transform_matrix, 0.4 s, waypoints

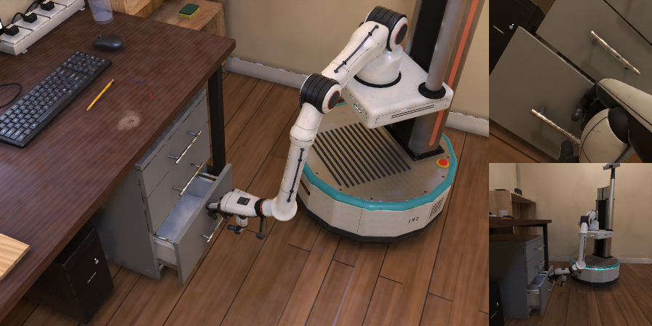R 674 86 177, 29 -31 -91, 64 -64 42, 25, tips 24 35 154, 23 99 156, 9 62 105, -14 57 94, -31 55 84. Camera 1042 1329 1722, -25 -68 -69, -94 35 -1
matrix: 0.709 0.643 0.290 0.674 0.705 -0.639 -0.307 0.086 -0.013 0.422 -0.906 0.177; gripper: 0.025; thumb: 0.024 0.035 0.154; index: 0.023 0.099 0.156; middle: 0.009 0.062 0.105; ring: -0.014 0.057 0.094; little: -0.031 0.055 0.084

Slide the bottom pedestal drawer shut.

matrix: 0.711 0.639 0.292 0.717 0.703 -0.644 -0.303 0.043 -0.006 0.421 -0.907 0.177; thumb: 0.024 0.035 0.155; index: 0.023 0.100 0.156; ring: -0.014 0.057 0.093; little: -0.030 0.055 0.083
